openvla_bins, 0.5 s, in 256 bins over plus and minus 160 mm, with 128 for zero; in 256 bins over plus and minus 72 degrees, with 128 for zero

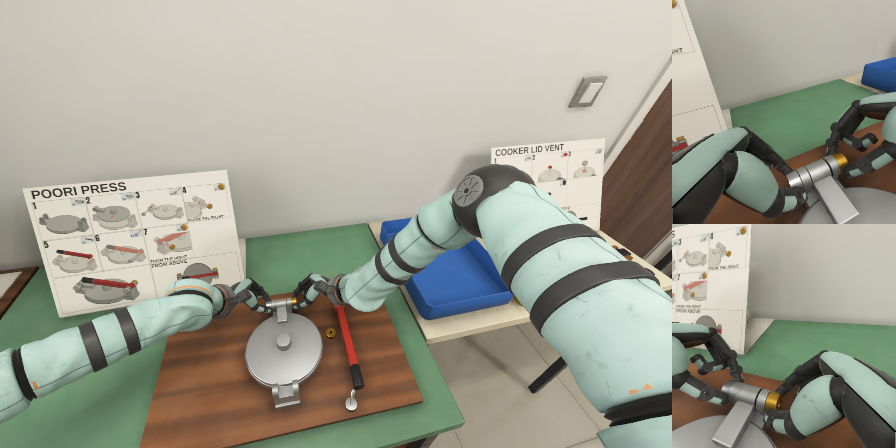R -93 182 669, -72 66 24, -19 -52 84, 6, tips 13 27 104, 15 55 104, 5 36 61. L -159 185 659, 57 61 55, 20 55 -81, 9, tips 15 -24 104, 13 -53 105, 6 -38 52. Base. Head -13 33. Camera 608, 2 -78 -63

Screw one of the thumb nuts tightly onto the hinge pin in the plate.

129 127 129 88 133 122 0 129 132 125 129 123 124 128 128 125 128 128 128 128 128 128 0 127 133 130 128 124 130 128 129 131 128 128 128 128 128
